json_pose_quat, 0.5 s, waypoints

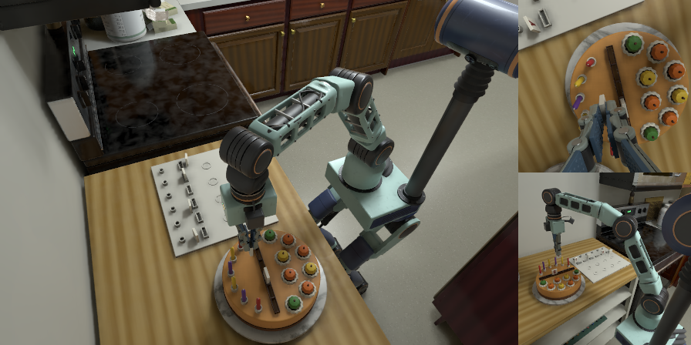R 532 216 1089, -1 0 -100, -100 10 1, 6. Base. Camera 672 581 1759, -27 -61 -75, -92 39 1
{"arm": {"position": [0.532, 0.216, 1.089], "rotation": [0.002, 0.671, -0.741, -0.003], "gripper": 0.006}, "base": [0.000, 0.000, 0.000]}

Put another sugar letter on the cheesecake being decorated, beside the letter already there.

{"arm": {"position": [0.511, 0.292, 1.053], "rotation": [0.001, 0.666, -0.746, -0.006], "gripper": 0.004}}
